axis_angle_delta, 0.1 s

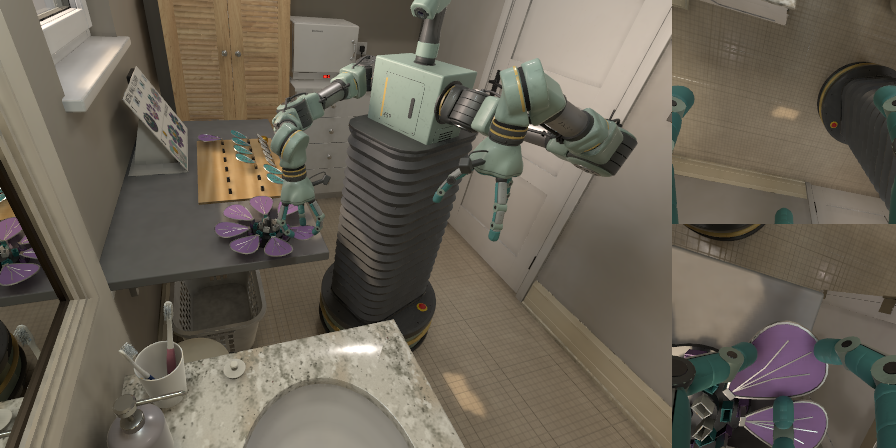R 540 112 66, -8 17 -98, 56 82 9, 52, tips 0 -32 146, 31 17 146, -30 17 146. L 373 477 275, 0 0 -100, 40 -91 0, 142, tips 0 82 147, 71 -41 147, -71 -41 147. Base. Camera 1003 750 645, -55 -60 -58, -78 62 9

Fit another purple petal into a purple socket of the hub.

right position: 0.1 0.0 -0.3; gripper: 3.8; thumb: 0.0 0.9 -0.2; index: -1.5 -0.7 -0.5; middle: 1.4 -0.7 -0.5
left position: 0.0 0.0 0.0
base: 0.0 0.0 0.0
